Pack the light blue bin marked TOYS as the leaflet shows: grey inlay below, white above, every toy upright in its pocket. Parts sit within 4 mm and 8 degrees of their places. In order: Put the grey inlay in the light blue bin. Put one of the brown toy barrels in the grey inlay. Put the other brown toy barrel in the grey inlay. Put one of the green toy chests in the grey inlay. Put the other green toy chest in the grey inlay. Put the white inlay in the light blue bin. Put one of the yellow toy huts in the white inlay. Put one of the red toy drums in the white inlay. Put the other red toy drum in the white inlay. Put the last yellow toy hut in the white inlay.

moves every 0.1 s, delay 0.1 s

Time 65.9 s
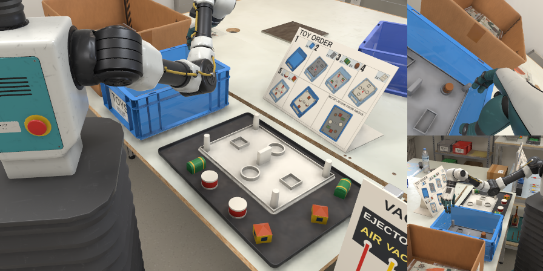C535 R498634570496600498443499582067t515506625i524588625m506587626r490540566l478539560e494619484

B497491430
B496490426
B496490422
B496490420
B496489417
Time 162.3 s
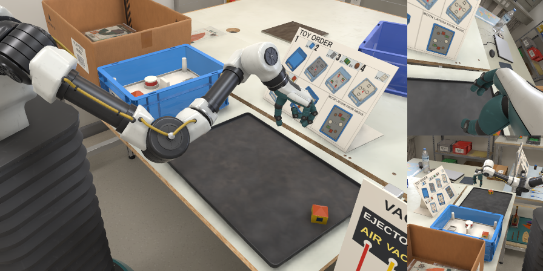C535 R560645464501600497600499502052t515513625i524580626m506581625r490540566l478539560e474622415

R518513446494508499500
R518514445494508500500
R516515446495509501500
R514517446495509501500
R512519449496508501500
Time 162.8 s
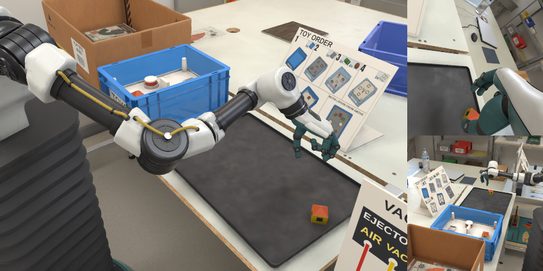C535 R568653437499599487599499488052t515513625i524580626m506581625r490540566l478539560e475614403

R509521455496507501500
R506524467497505501500
R502525480
R500522491499501500500
R498516497
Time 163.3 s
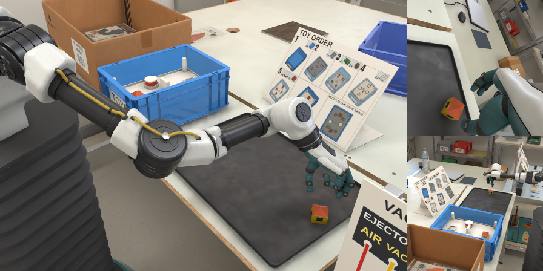C535 R572665420496599483598500480052t515513625i524580626m506581625r490540566l478539560e474616402

R497508501
R498502501
hold
hold
hold
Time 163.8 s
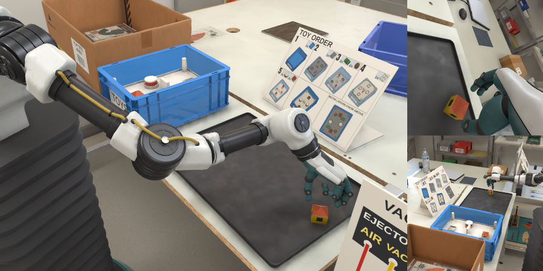C535 R572668420496598483598500479052t515513625i524580626m506581625r490540566l478539560e473618403

R498504500
R498511500500501500500
R498518500
R498520500
R498518500
R498513501
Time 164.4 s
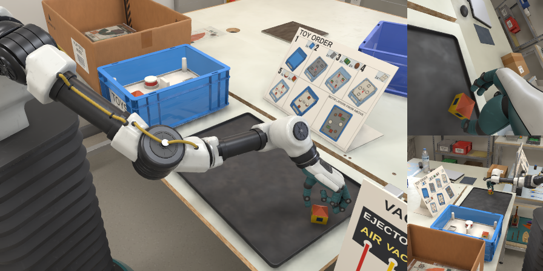C535 R572676419496598483598500478052t515513625i524580626m506581625r490540566l478539560e472622408

R498506500
hold
hold
Rt500505500i500495500m500495500
hold
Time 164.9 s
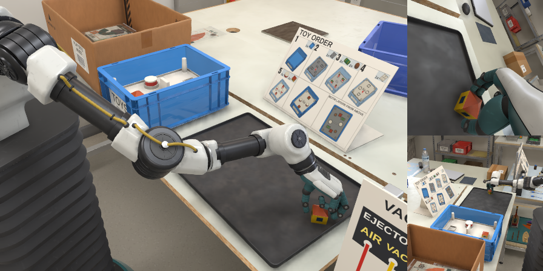C535 R572679420496598483598500478052t515513625i524580626m506581625r490540566l478539560e471623409

Rt500505500i500495500m500495500
Rt500505500i500494500m500495500
Rt500504500i500494500m500495500
Rt500504500i500494500m500495500
Rt500505500i500494500m500495500
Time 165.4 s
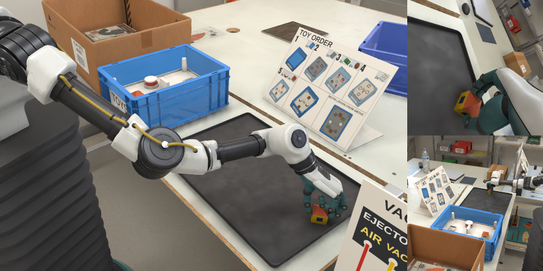C535 R572679420496598483598500478037t515520625i524572626m506572625r490540566l478539560e471623409

Rt500500499i500499500m500495500
Rt500505499i499497499m500499499r500500499l500500499
Rt501511498i499495499m500497499r500500497l501500498
R498497501t501516497i499494498m500496498l501500497
R498493501r500500497
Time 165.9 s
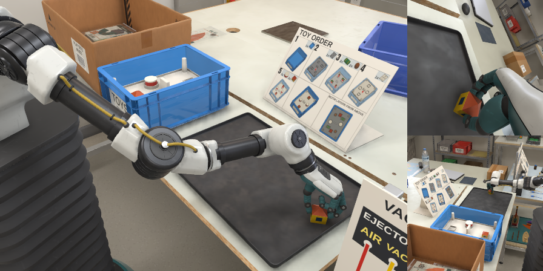C535 R572679420496598483598500478034t515521624i524570626m506570625r490540564l479539558e471623409

R498488501i499492498m500494498r500500497l501500497
R499480500r500500497
R498473502501499500500r500500497l500500498
R495468510501497501500r500500497l500500498
R491468519501495503500
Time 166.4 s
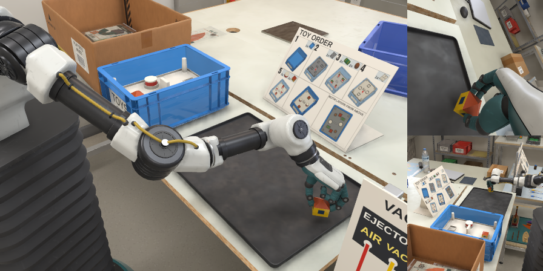C535 R572670421496599483598500480033t515522624i524570625m507570625r490540560l479539554e473619404

R489472524501493503500r500501497l500501498
R489478523501493503500
R491485519500495503500
R493489514500496502500r499501499l500501499
R495493508
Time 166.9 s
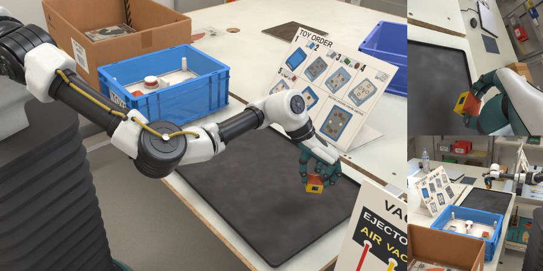C535 R568661431493598484599505489033t515522624i524570625m507570625r490541557l479540552e474616403

hold
Rm499493498r500501499l500501499
hold
hold
R497496506501498501500
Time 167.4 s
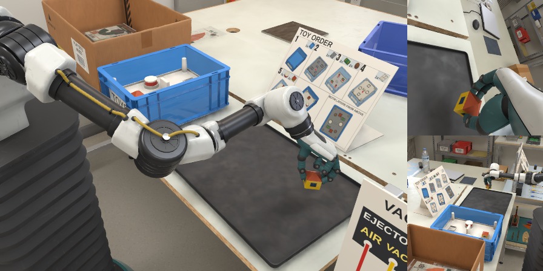C535 R567660432493598484599505490033t515522624i524570625m506570625r490542556l478542551e474615403

R494494512501495501500
R490490521501492501500
R486487528501489501500
R481484538502485502500
R478482544502482503500
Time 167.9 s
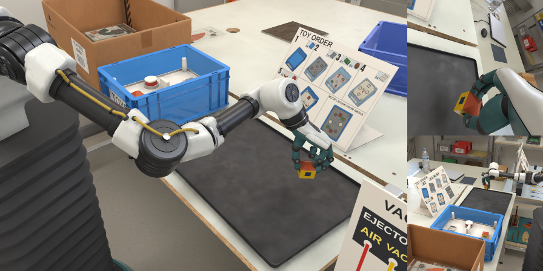C535 R563656443493599485600507505033t515522624i524570625m506570625r490542556l478542551e474615403

R476481547503480503500
R476481547503480503500
R476481546503480503500
R476481546503480502500
R475482546503480502500
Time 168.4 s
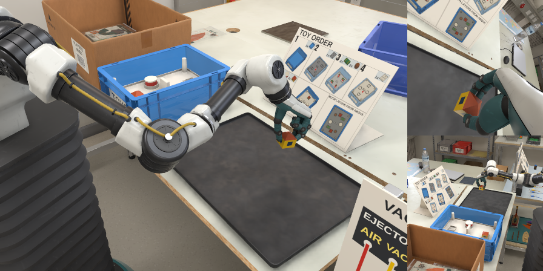C535 R553648465494599487592511538033t515522624i524570625m506570625r490542556l478542551e475619410

R475483546503480502500
R476483546503480502500
R476483547503480502500
R476484546503480501500
R476485546503480501500
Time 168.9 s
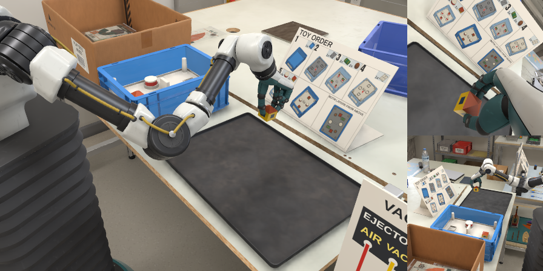C535 R542640488495599490574510567033t515522624i524570625m506570625r490542556l478542551e474625428

R476486546502480501500
R476486546502481501500
R476486546502481500500
R475487546502480500500
R475488547501480500500
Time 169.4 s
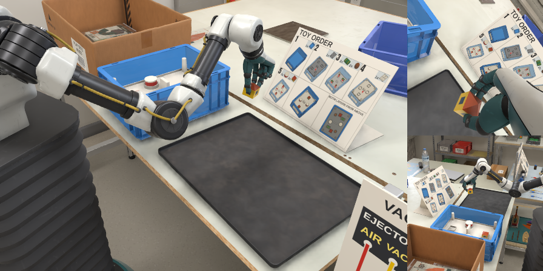C535 R532635511497600492547508588033t515522624i524570625m506570625r490542556l478542551e471625450

R474488547501480499500
R473489547502480499500
R472490546502480499500
R471491546502480498500
R470492545502480498500
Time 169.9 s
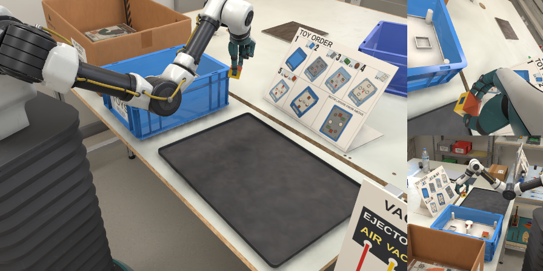C535 R521631533501600493519506598033t515522624i524570625m506570625r490542556l478542551e466622467

R468494544502480497500
R467496543502481497500
R465500541502481497500
R464504540503480497500
R464510537503480496500
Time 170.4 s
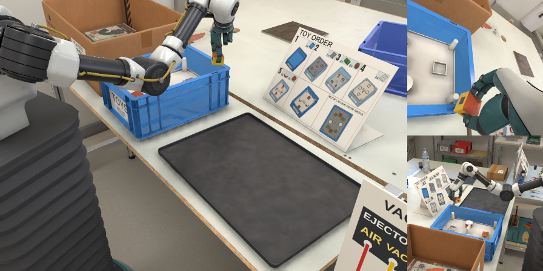C535 R505631557507600498482503598033t515522624i524570625m506570625r490542556l478542551e455614486

R464516534504481496500
R464523531504481496500
R464528529505481496500
R466532525505483497500
R469534520504485497500
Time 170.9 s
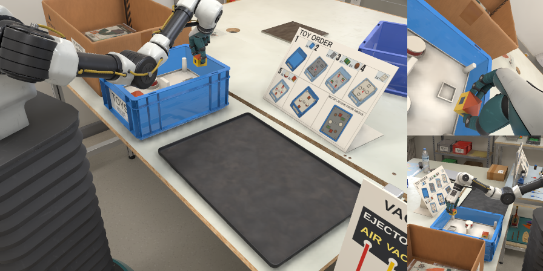C535 R489642573513599508452499588033t515522624i524570625m506570625r490542556l478542551e446615493

R477533514503489497500t500513498r500501500
R484529509503493498500
R492522503
R496515500501499500500
R499507499
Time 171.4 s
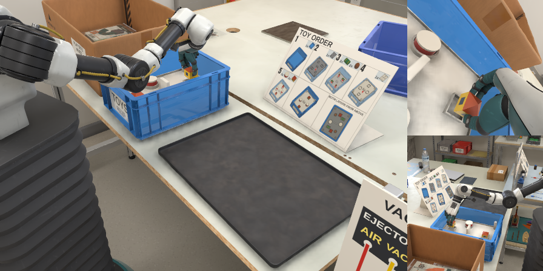C535 R483655577515598513443498582033t514521625i523569625m506570625r490543556l478542551e442618493

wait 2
R498498500
hold
R497499500
R497499500499500499500
R496501500
R497502500
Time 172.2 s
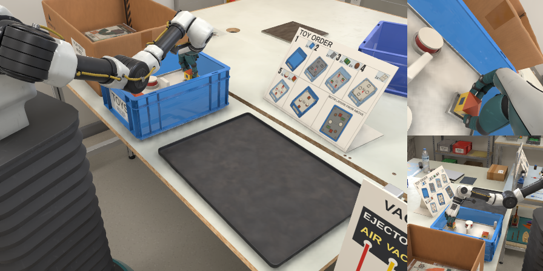C535 R483657577515598513443498582033t514521625i523569625m506570625r490543556l478542551e442618493

R498505499
R499506499
R499508499
R498508499
R498506499
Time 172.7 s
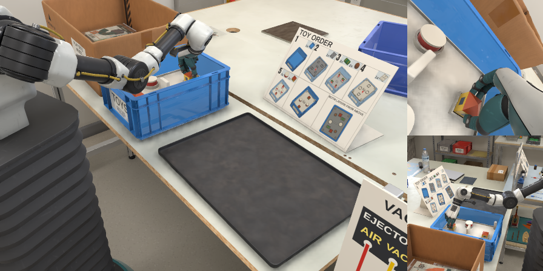C535 R482661577515598512443499582033t514521625i523569625m506570625r490543556l478542551e441619493

Rt501515497i500493499
hold
R498499500
hold
hold
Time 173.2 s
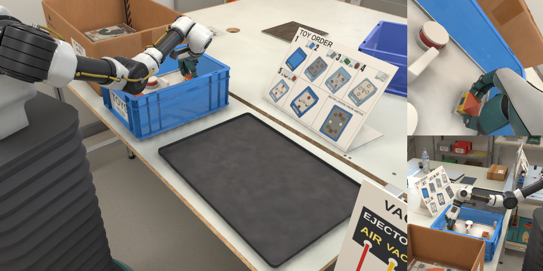C535 R482662578515598512443499582034t514520625i524570626m506570625r490543556l478542551e441619493

Rt501511498i499495499m500495498
Rt500504500i500498500m500498500
Rt500499500i500501500m500501500
R499499499t500497500i500503500m500503500
Rt500495500i500505500m500505500
Rt501493500i500510500m500509500r500500503l501498502
Rt501496500i500507500m500506500r500499504l500499502
Rr500498507l501498506
Rl500499503
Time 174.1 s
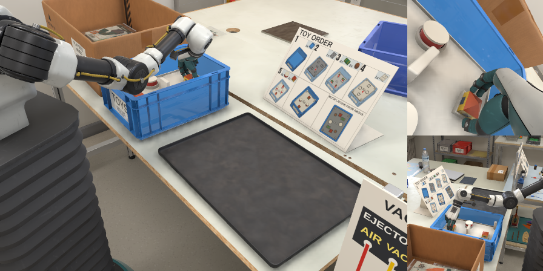C535 R482663577515598512443499582050t514514625i524579626m506579625r490542559l478541553e441619493

Rt500501500r500500504l501498504
R498497500r500500502l500499503
R498492500r500500502
R498485500
R498475500r500499501l500500501
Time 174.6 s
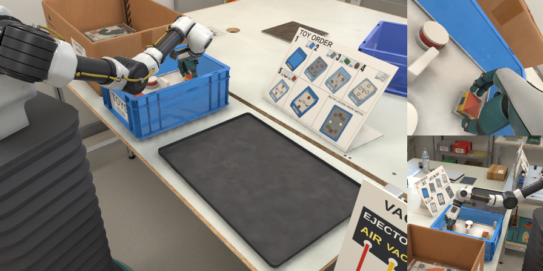C535 R482661577515598512443499582049t515515625i524579626m506579625r490541565l478539559e441619493

R498467499r500499501
R498457496502499499500
R498452492505498498500
R496453487509498497500
R494459482511497497500
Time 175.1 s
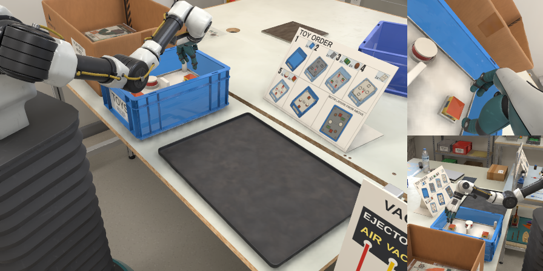C535 R482643576517597517441496581049t515515625i524579626m506579625r490540566l478539559e441620492

R492464477513497496500
R491467474514497495500t500495500i500505500m500505500
R489468472514497495500t500490500i500510500m500510500
R486467471515497494500
R485468472514497494500
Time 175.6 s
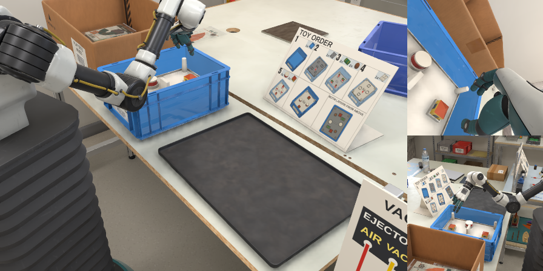C535 R478626565524589539437484576062t515509625i524586626m506585625r490540566l478539559e440632482

R485471473513497493500
R487475478511498494500
R488480482510498495500
R491485487507499496500
R493489491505499497500
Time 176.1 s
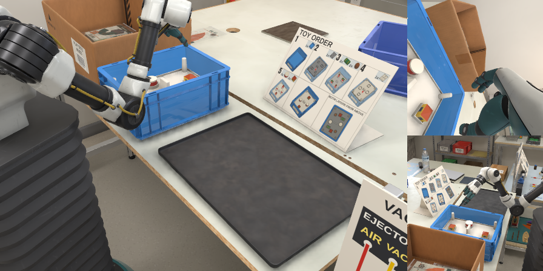C535 R472614555531576557432476569069t515505625i524589626m506589625r490540566l478539559e439639474

R495493496
hold
R498498500
hold
hold
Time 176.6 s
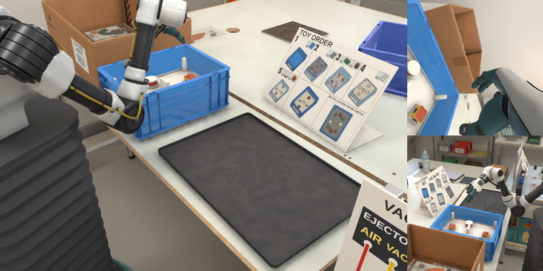C535 R471612553532574559431476568069t515505625i524589626m506589625r490540566l478539559e439640474

hold
hold
hold
hold
hold
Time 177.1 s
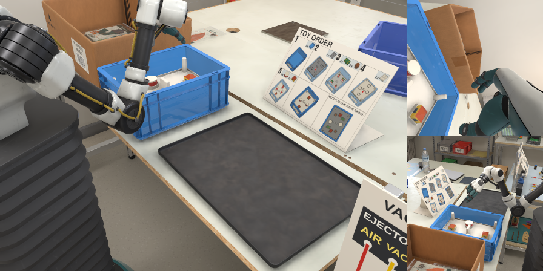C535 R471612553532574559431476568069t515505625i524589626m506589625r490540566l478539559e439640474

hold
hold
hold
hold
hold
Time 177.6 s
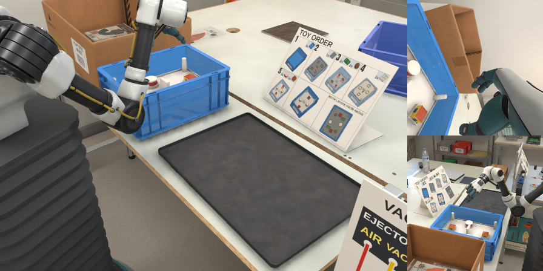C535 R471612553532574559431476568069t515505625i524589626m506589625r490540566l478539559e439640474

done
